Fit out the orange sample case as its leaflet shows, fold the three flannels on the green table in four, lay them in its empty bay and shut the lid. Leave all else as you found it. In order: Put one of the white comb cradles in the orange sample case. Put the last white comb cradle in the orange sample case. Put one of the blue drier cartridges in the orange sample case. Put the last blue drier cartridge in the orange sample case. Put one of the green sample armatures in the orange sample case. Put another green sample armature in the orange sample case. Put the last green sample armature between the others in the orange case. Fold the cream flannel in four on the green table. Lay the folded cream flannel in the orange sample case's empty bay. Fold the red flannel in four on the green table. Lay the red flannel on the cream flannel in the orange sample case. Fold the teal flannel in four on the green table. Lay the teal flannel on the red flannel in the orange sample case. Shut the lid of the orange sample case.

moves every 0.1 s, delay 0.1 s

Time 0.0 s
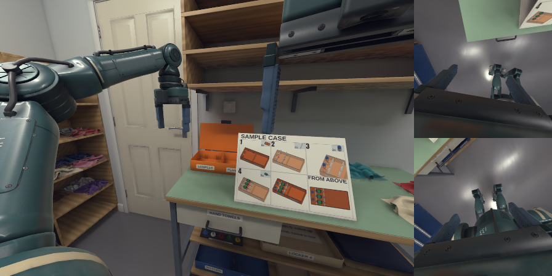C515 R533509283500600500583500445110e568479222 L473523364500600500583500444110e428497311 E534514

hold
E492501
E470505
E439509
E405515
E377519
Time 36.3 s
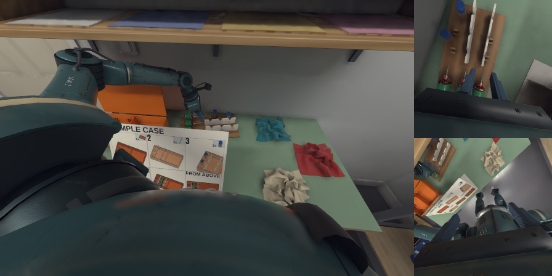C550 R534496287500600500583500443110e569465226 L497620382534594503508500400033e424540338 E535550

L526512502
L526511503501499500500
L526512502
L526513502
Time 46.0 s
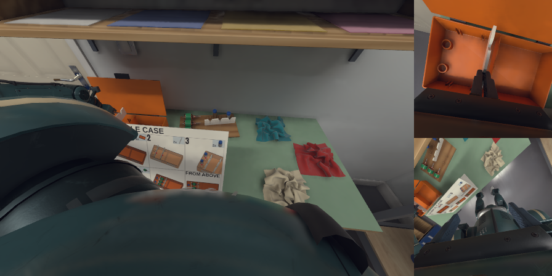C550 R534495287500600500582500443110e569465226 L388620374503594534600500491006e383531291 E535550

L482504503
L476505503500500499500
L476506503
L476505503
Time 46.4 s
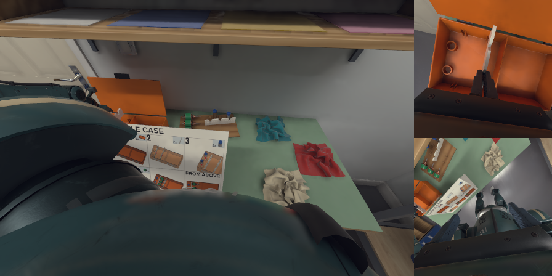C550 R534495287500600500582500443110e569465226 L380622376504594534600499490006e384533293 E535550

L478505504
L486503502
hold
hold
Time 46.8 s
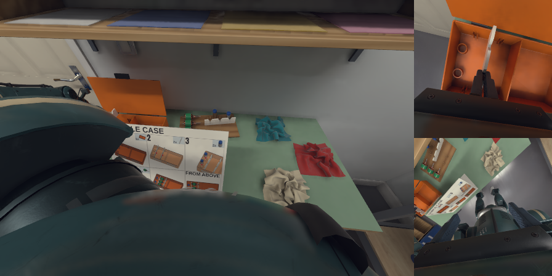C550 R534495287500600500582500443110e569465225 L373624377504594534600499490006e384534294 E535550

hold
L494501503
L488501506
L486502508500500499500
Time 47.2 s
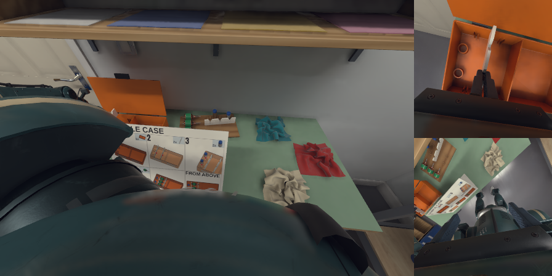C550 R534495287500600500582500443110e569465226 L372624377503594534600500491006e384535295 E535550

L485502507
L485502507500499500500
L486502506500499500500
L492501504
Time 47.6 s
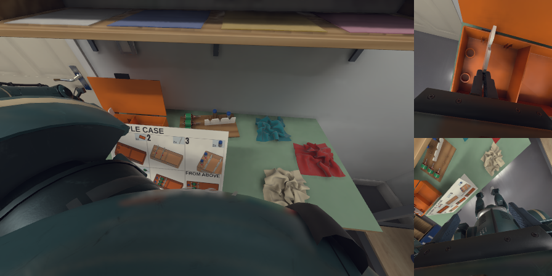C550 R534495287500600500582500443110e569465226 L366625380504594534600499491006e386537299 E535550

hold
hold
L500500500
hold
L499502501
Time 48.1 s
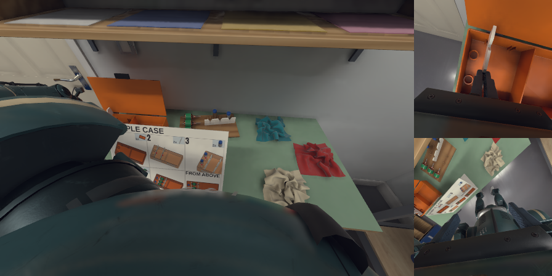C550 R534495287500600500582500443110e569465226 L364625381504594534600499491006e387538301 E535550

L498503502499500499500
L499505501
L500507501
L501510501
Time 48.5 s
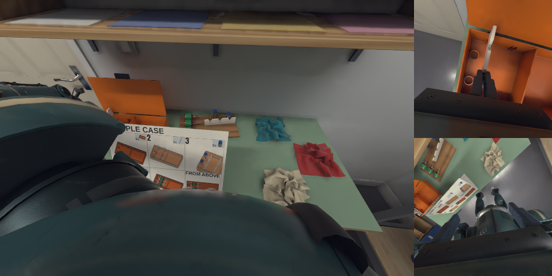C550 R534495287500600500582500443110e569465226 L363627381505594534600498491006e388539303 E535550

L501511502
L502512503
L502511504
L502511504
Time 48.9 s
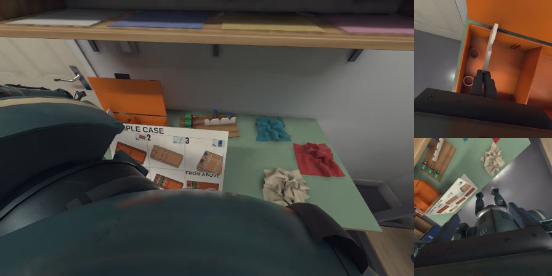C550 R534495287500600501582500443110e568465226 L363630381505594534600498491006e389540306 E535550

L502513504
L502513504499501500500
hold
hold
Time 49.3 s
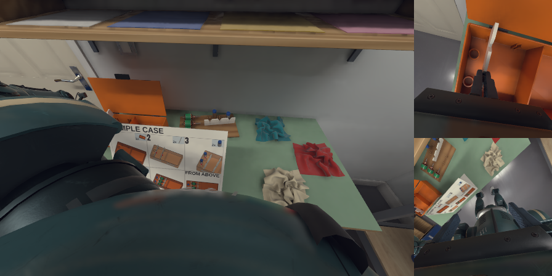C550 R534495287500600501582501443110e568465226 L362631382505594534600498491006e389540307 E535550

hold
L503504503
L503499503
L502494503499500500500
L502489503
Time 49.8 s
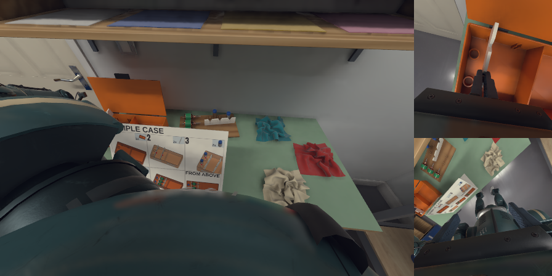C550 R534495287500600500582500443110e569465226 L363630381505594533600498491006e389540305 E535550

L501486501
L500487499
L499492499
L500497500
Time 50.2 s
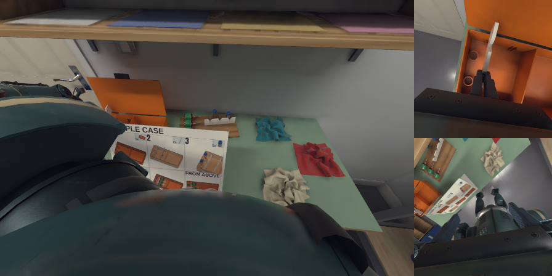C550 R534495287500600500583500443110e569465226 L363625382505594533600498491006e388539303 E535550

hold
hold
L502498499495498501500
L504496498491497501500
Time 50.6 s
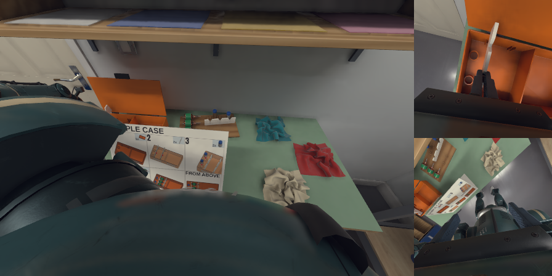C550 R534495287500600500582500443110e569465226 L364624382504595531600499492006e388538303 E535550

L507496498488497501500
L507496497489497501500
L512498498493496501500
L517500498497494501500
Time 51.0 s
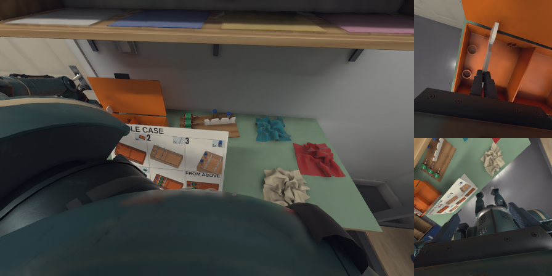C550 R534495287500600500582500443110e569465225 L366623381502598518600499496006e390538307 E535550

L521501499500493500500
L521501498500493500500
L521501498500493500500
L522502499500493500500
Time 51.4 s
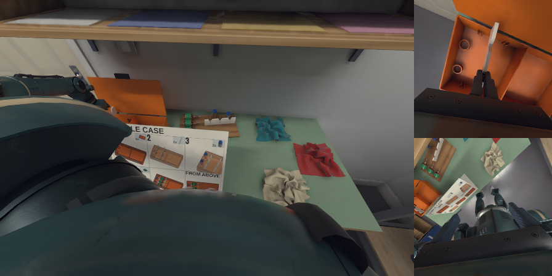C550 R534495287500600500582500443110e569465226 L375623380500599517600499505006e389537305 E535550

L521502499500493500500
L520502499500493500500
L513502499
L505504499
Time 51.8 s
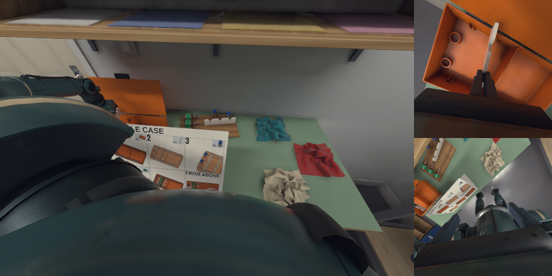C550 R534495287500600500582500443110e569465226 L383624379498599517599499515006e388536304 E535550

hold
hold
hold
L500502500
L500505499
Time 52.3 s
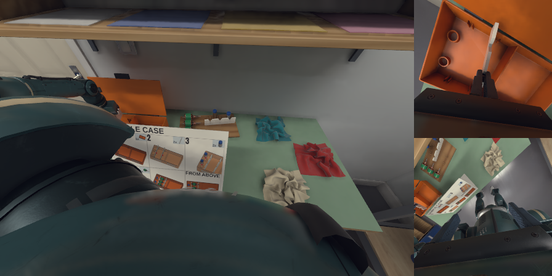C550 R534495287500600500582500443110e569465226 L384625379498599516599499515006e388536304 E535550

L500507499
L500506499
hold
hold
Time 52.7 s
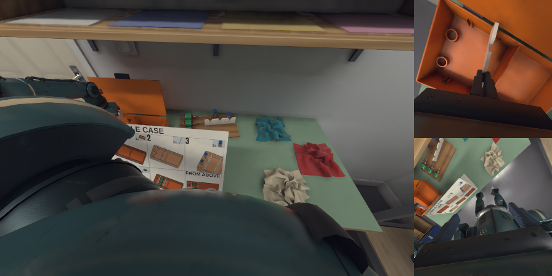C550 R534495287500600500582500443110e569465226 L384628379498599516599499515006e389536305 E535550

hold
L501502500500501500500
L501505500500502500500
L501507500499503500500
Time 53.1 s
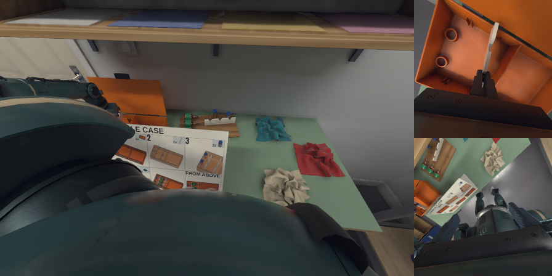C550 R534495287500600500582500443110e569465226 L384628379499599516599499514006e389536305 E535550

L500506500499503500500
L501505500500504500500
L500503500500506500500
L500502500500507500500
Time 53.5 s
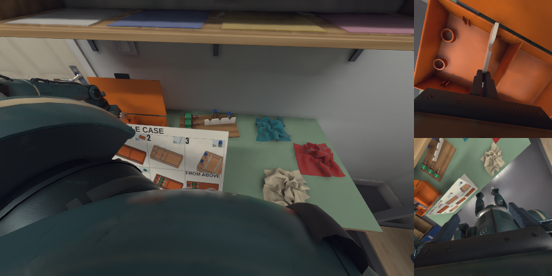C550 R534495287500600500582500443110e569465226 L384631379499599516600499509006e390537306 E535550

L500502500500507500500
L500503500500508500500
L500503500500508500500
L500503500500507500500
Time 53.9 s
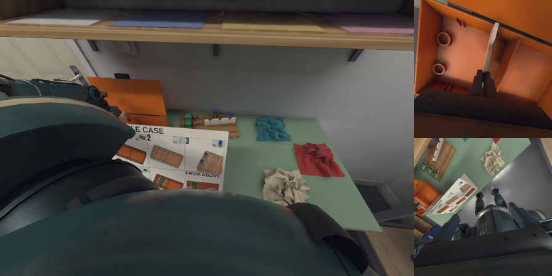C550 R534495287500600500582500443110e569465226 L384632379501599516600499498006e390537307 E535550

L500502500500506500500
L500501500500504500500
L500501500500502500500
hold
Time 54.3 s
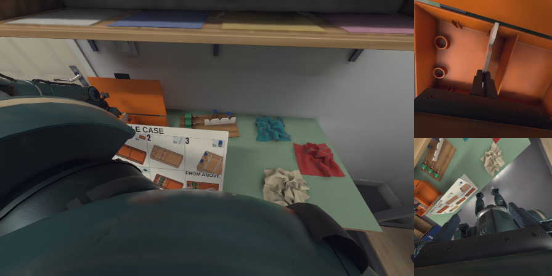C550 R534495287500600500582500443110e569465226 L384633379502599516600499491006e390538307 E535550

hold
L500502500
L500504500
L500506500
L500506501
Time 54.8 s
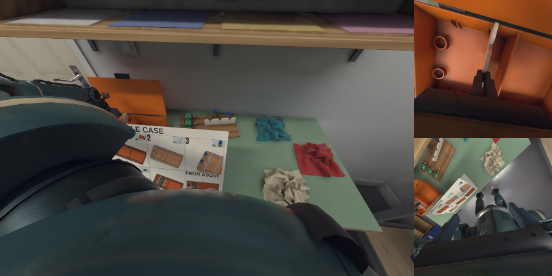C550 R534495287500600500582500443110e569465226 L384633379502599516600499491006e391538308 E535550

L499506501500500499500
L500505501
L500503501
hold
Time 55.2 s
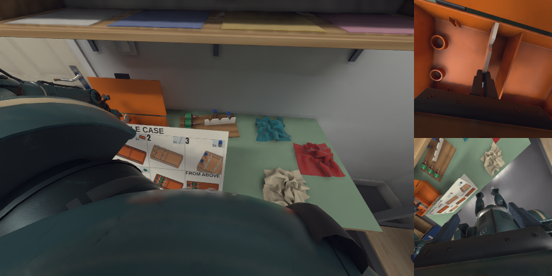C550 R534495287500600500582500443110e569465226 L383636379503599516600498491006e392538310 E535550

hold
L501503501
L501506501
L501507501
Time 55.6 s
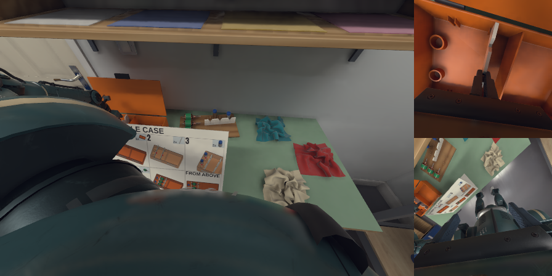C550 R534495287500600500582500443110e569465226 L384637379503599516600499491006e392539310 E535550

L501507501
L501507501
L501507501
L501507501
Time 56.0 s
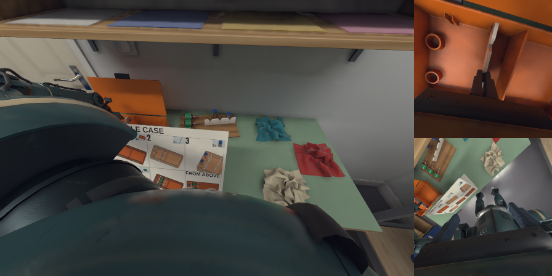C550 R534495287500600500582500443110e569465226 L384640379503599516600499491006e393539312 E535550

L501507501
hold
hold
hold
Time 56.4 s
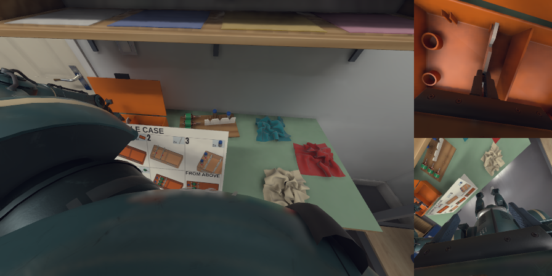C550 R534495287500600500582500443110e569465226 L383642379503599516600499491006e394540313 E535550

L501502501
L501504501
L501505501
L501507501
hold
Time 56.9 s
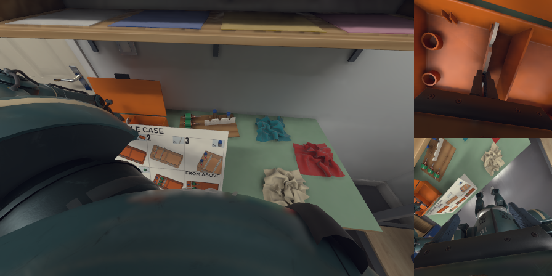C550 R534495287500600500582500443110e568465226 L383642379503599516600499491006e394540314 E535550

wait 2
L501505501
L501503501
L501502501
L501500501
